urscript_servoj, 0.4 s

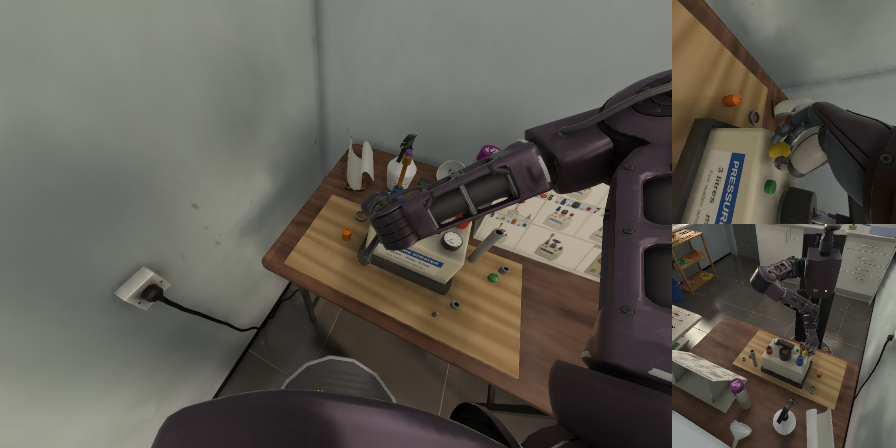R joints 110 24 -130 130 34 -71 78, 466 -57 171, 33 -40 -86, 79 62 2, 13, tips 5 24 103, 23 45 104, 4 55 104, -9 36 47, -18 35 43. Torso joints 640. Base. Camera 124 8 602, 59 7 -80, 12 -99 0
servoj([1.9248, 0.4105, -2.2760, 2.2645, 0.5874, -1.2449, 1.3583])
rq_move(212)
set_thumb([0.005, 0.024, 0.103])
set_index([0.023, 0.045, 0.104])
set_middle([0.004, 0.055, 0.104])
set_ring([-0.009, 0.036, 0.047])
set_little([-0.018, 0.035, 0.043])
set_torso([0.640])
set_base([0.000, 0.000, 0.0000])

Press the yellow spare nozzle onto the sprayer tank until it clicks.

servoj([1.9974, 0.4252, -2.2698, 2.2788, 0.6536, -1.2125, 1.3325])
rq_move(163)
set_thumb([0.011, 0.019, 0.104])
set_index([0.021, 0.060, 0.105])
set_middle([0.005, 0.060, 0.104])
set_ring([-0.009, 0.035, 0.051])
set_little([-0.018, 0.034, 0.046])
set_base([0.000, 0.000, 0.0004])
